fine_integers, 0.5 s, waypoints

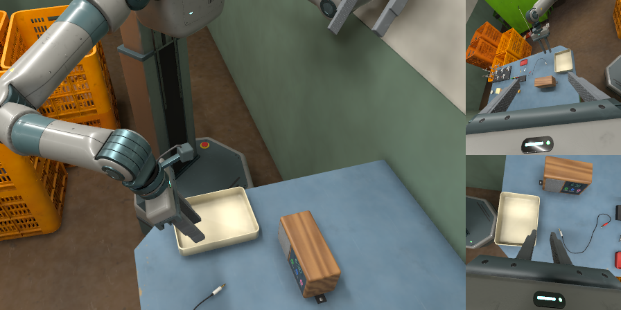R 520 -550 138, 28 28 -92, 74 -67 2, 36. L 641 -162 466, -11 -74 -66, -78 47 -40, 128. Camera 856 -894 834, -40 58 -71, 82 57 0
51962,-54989,13802,-26844,-12034,-5698,3600,64122,-16151,46622,10481,-22881,9549,12800

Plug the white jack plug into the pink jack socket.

59823,-59333,6412,-24799,-19315,-91,3600,64135,-16181,46609,10468,-22877,9564,12800
